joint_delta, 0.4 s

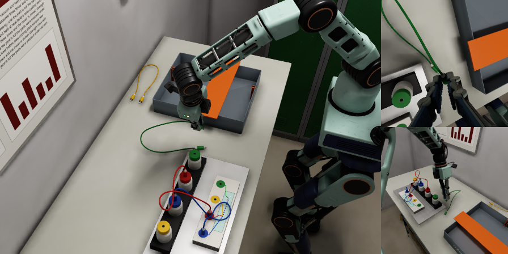R joints -42 40 -10 86 -10 66 40, 485 232 148, -1 -33 -94, -2 -94 33, 11. Torso joints 380. Base. Camera 218 1066 1105, 22 -63 -74, -94 -33 0

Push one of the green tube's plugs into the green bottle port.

R255433373650335346889489 B500500500
